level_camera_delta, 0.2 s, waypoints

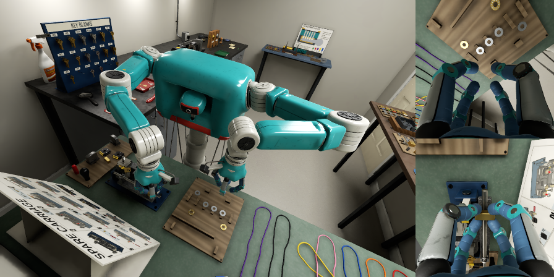R -111 544 361, 0 100 0, -94 0 -34, 17, tips 0 -15 123, 15 0 123, 0 15 123, -15 0 123. L 125 490 360, 0 100 0, -90 0 43, 28, tips 0 21 123, 21 0 123, 0 -20 123, -21 0 123. Base. Camera 661, 9 64 76, 99 -14 0

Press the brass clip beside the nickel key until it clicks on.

R500496500500500500484t500504498i494500497m500494497r506500497 L500500500t500500500i500500499m500500499r500500500 B500500500
